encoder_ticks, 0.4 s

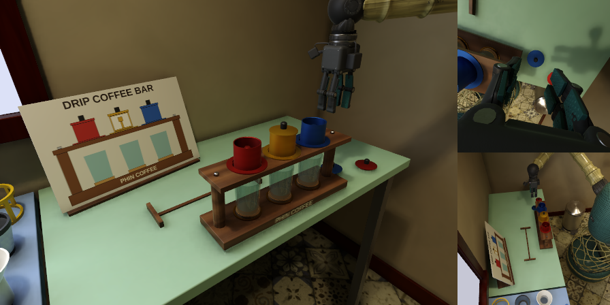R joints 136 55 57 114 116 86 -129, 640 -279 208, -1 0 -100, 0 -100 0, 51. Torso joints 459. Camera 210 367 433, 74 -50 -45, -58 -82 -3
3595,2669,2693,3340,3365,3030,575,51,459

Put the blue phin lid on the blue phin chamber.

3582,2685,2675,3354,3333,3012,578,51,459
